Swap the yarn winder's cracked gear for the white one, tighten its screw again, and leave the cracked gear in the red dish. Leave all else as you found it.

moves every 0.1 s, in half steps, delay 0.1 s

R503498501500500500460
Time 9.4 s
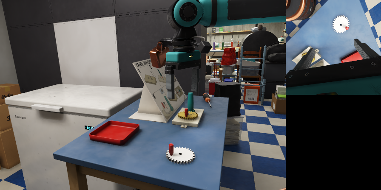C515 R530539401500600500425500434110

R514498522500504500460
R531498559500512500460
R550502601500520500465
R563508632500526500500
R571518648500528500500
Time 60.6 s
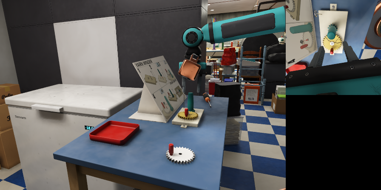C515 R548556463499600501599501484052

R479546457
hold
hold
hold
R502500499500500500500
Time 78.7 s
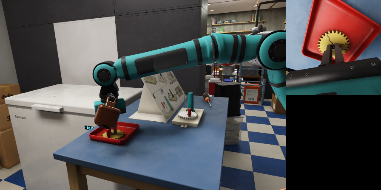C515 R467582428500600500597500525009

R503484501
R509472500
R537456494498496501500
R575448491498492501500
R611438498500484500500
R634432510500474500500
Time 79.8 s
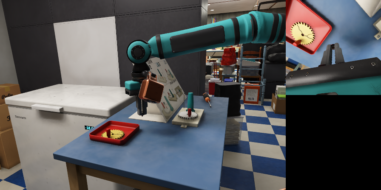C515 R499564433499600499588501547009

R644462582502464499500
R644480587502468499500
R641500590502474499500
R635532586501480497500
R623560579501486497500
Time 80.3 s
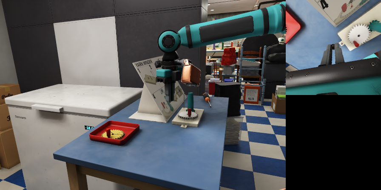C515 R531558451499600500572501569009

R596580558
R566584539
R535562519500498500500
R517536508
hold
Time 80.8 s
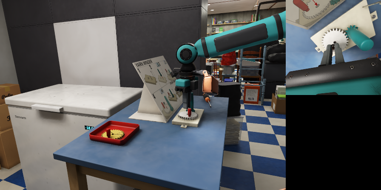C515 R546573461500600500569500573009

hold
hold
hold
R503506501502500499500
R503514501
R502518499
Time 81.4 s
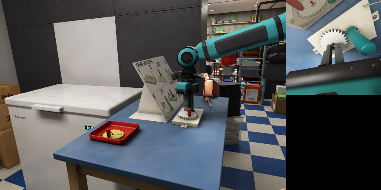C515 R547574461500600500569500573009

R502516499500506500500
R502510499500530500500
R503504501500562500500
R503502501500596500500
R503502501501622502500
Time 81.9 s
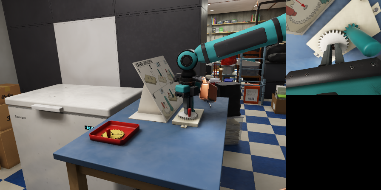C515 R546577461501600500582500558009

R503502501501638502500
R503502501501644502500
R503502501501644502500
R503502501501634502500
R503502501501596502500
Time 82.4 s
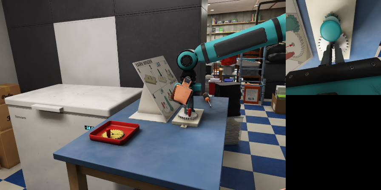C515 R547577461501600500594499466009

hold
hold
hold
hold
hold
R503502501500502500538
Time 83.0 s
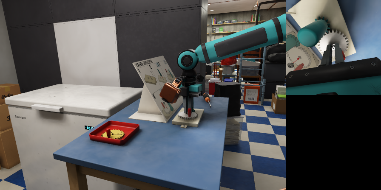C515 R547577461500600500579500438009

hold
hold
hold
R502496499
hold
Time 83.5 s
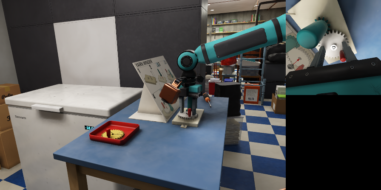C515 R547577461500600500578500438047

R500476500
R500440500
R505402515500498500500
R514378542500496500500
R531382574500492500500
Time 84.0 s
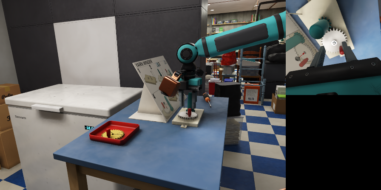C515 R547568462500600500578500438047

R549402605500490500500
R565430624500486500500
R577454637500482500500
R583474640502480499500
R586488643502478499500
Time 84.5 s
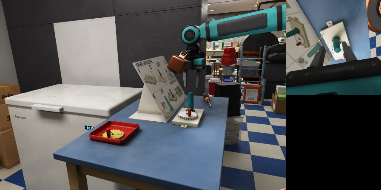C515 R557551484500600499584500445047

R588500642502476499500
R588510642502472499500
R590522642502470499500
R589532640502468499500
R587542636502468499500
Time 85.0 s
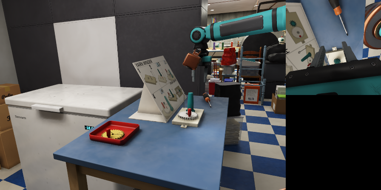C515 R574553513499600499592500462047

R586554632502468499500
R579566618502470499500
R567578599502476499500
R549568570502484499500
R528546538
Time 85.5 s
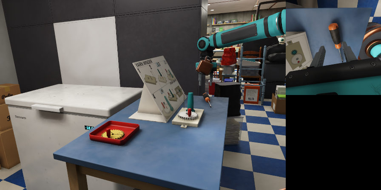C515 R590565538499600499598501482047

hold
R505506502
hold
R502498499502500499500
hold
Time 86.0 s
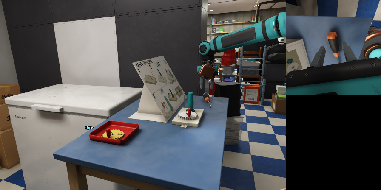C515 R592569541500600500599500484047

hold
R499534503
R498568505
R501590506
R501582502
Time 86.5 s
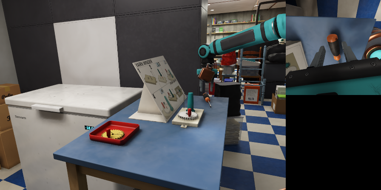C515 R592578542500600500599500484047

R502554499
hold
hold
hold
hold
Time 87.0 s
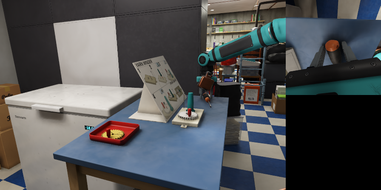C515 R592585542500600500599500484047

hold
hold
hold
R498498496
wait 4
R502496499500500500460
R502496499500500500460
R502498499500500500460
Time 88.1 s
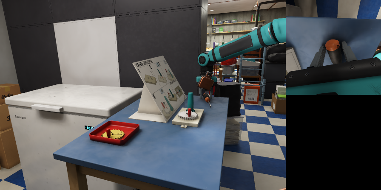C515 R592585542500600500599500484046

R499498498500500500490
R499480498508500499490
R500448500520500495490
R503408501542500492500
R503374503568500489500
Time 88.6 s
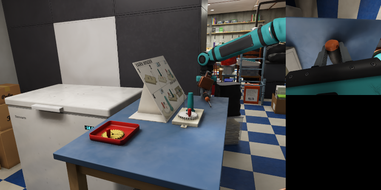C515 R592581542501600506599500484033

R501356502588500487500
R501350502600500484500
R498356501603498485500
R498372501602498483500
R499390498598498484500
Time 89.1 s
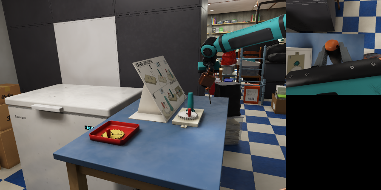C515 R592556543511582557599499483033

R498410496596498485500
R498432496595498486500
R497460497592498485500
R496484495580498488500
R496496495553496491500
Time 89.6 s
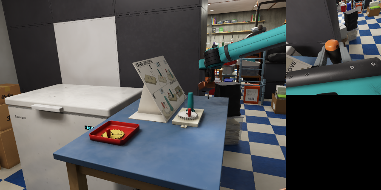C515 R593539543517528595598499483033

hold
hold
hold
hold
hold
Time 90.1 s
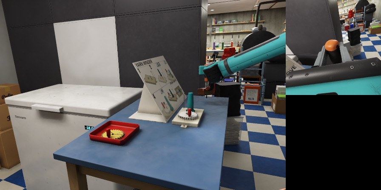C515 R592539543516504599599499484033

hold
R499506492506500499507
R499514483
R497520475490502502500
R498520470468502506500
R497522464443502510500
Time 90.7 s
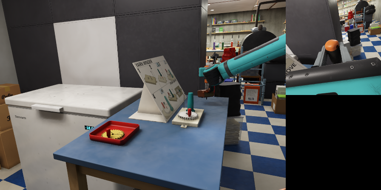C515 R591541540516505599599499484034

R495526460427500513507
R494526468417500515500
R496522476411498516500
R495518485407498518500
R497516488405498518500
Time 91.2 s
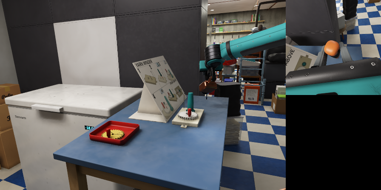C515 R591546534515555582599499483033

R496512491405500518500
R496510491407500518507
R496506491415498516500
R497504493431498513507
R500492491451498509507
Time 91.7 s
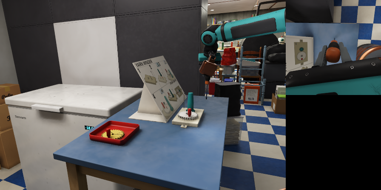C515 R590548532506594534599499483031

R505466482471498504500
R504442461486492502507
R496432423493480499500
R481438386494468496500
R465450364490456493500
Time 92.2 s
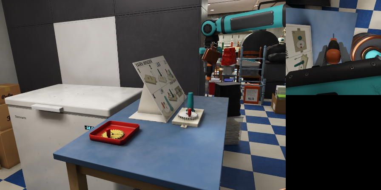C515 R590541525503599517600499490030

R453458357489450494500
R442466357487446495500
R435468356487444495500
R430472358488442497500
R424474361488442497500
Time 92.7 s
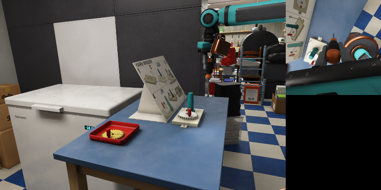C515 R578533493502599510595495530030

R417476364488442499500
R410478367488442499500
R402482375488442499500
R395486389489446500500
R392492417489454500500
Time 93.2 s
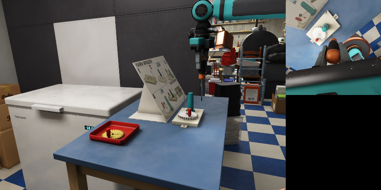C515 R562529469501600504578497563030

R402498448492468501500
R433500473494480501500
R466500489
hold
R499496498501500502500
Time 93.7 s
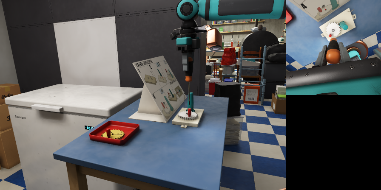C515 R546529461501600500565500576030

hold
hold
R503498501
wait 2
R505496502
hold
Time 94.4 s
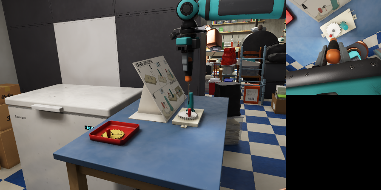C515 R546529461500600500565500576030

R505496502
hold
R504498500
hold
R504498500500500500490
R503512501501490502500
R501536502502474504500
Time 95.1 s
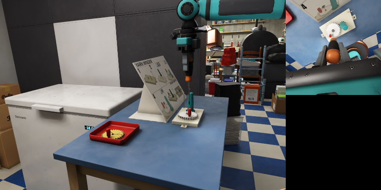C515 R547529461500600500565500576030

R500554500502470505500
R502556499502476504500
R503540501502514504500
R503522501503562501500
R504506500500604500500
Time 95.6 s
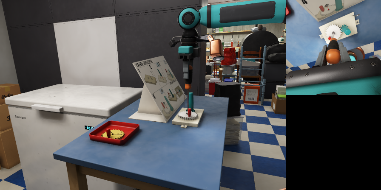C515 R546538461498600501555500583030

R504502500500626500500
R505500502500634500500
R505500502500636500500
R504500500500638500500
R506500499502638499500
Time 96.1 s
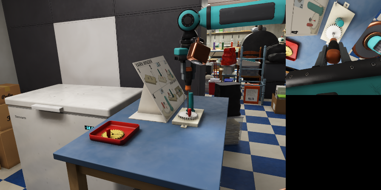C515 R547539461500600502600500506030

R506500499502638499500
R506500499502636499500
R506500499502636499500
R505500498502638499500
R505500498502638499500
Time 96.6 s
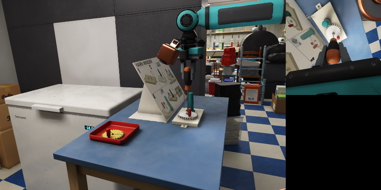C515 R547539461502600501569499427030

R505500498502638499500
R504500498502638499500
R503500497502638499500
R503500497502638499500
R503500497502636499500
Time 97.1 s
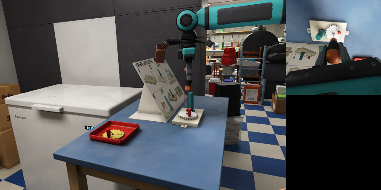C515 R547539461502600499468499405030

R502500499502636499500
R502500499499636498500
R500500500499638498500
R500500500499638498500
R500500500501638497500
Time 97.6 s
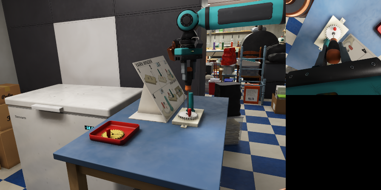C515 R547539460500600497404499472030

R500500500501638497500
R500500500502638499500
R503500501500638500500
R503500501500638500500
R501500502500636500500
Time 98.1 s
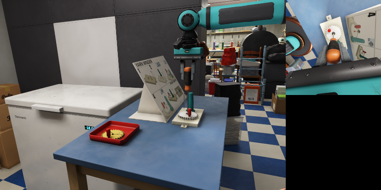C515 R546539460498600498423499564030

R501500502499636498500
R502500504499636498500
R503500503498610501500
R503500501500568500500
R503500501500530500500
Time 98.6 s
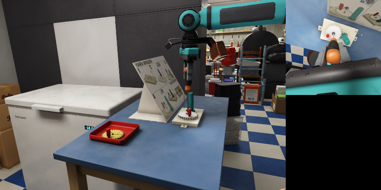C515 R546539461497600500503500600030

hold
hold
hold
hold
R504490498500454500500
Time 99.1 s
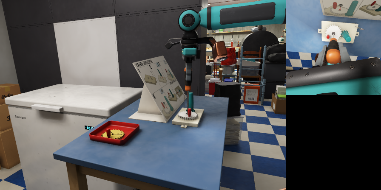C515 R546539461497600500511500599030

R504480498500406500500
R503480497500370500500
R504484498500358500500
R504492498500356500500
R505494498501354502500
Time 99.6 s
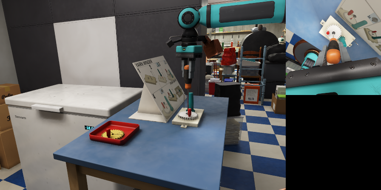C515 R546537461498600498444500583030

R505496498501354502500
R505496498501354502500
R504496498500354500500
R504498500500354500500
R506498499500354500500
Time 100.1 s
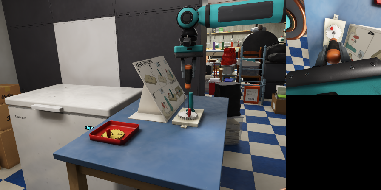C515 R547537460501600497400500494030

R507498501498354501500
R505496502498354501500
R505496502498354501500
R503496501498354501500
R504498500498354501500
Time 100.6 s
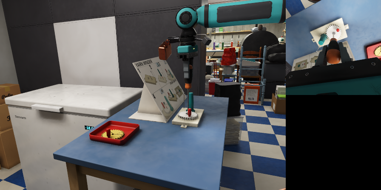C515 R547537461503600499464500407030

R503498501498354501500
R503498503498354501500
R502496504499354503500
R502496504501354502500
R501498502500354500500
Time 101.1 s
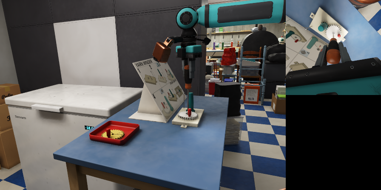C515 R547537461503600501554500416030

R503504501500354500500
R500510500499356498500
R500514500500370500500
R502512499500446500500
R504506500500536500500
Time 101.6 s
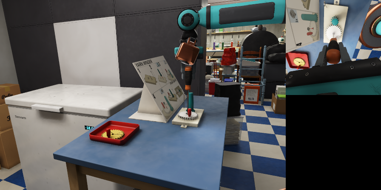C515 R547539461500600503600500501030

R504502500499604498500
R504502500499636498500
R505500498499644498500
R505502498502648499500
R505502498502648499500
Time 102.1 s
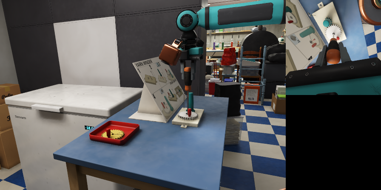C515 R547539461502600501567499425030

R505502498502648499500
R504502498502648499500
R503502497502648499500
R503502497502648499500
R501502497502648499500
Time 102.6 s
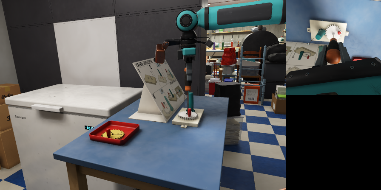C515 R547539461503600499480499402030

R501502497502648499500
R502500499499648498500
R502500499500648500500
R500502500500648500500
R500500500501648497500
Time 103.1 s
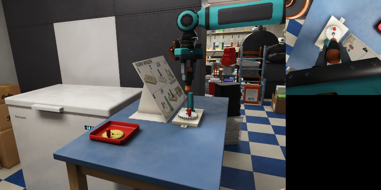C515 R547539460500600497403499478030

R500500500501650497500
R501500502499650498500
R501500502499648498500
R501502502499648498500
R501502502499646498500
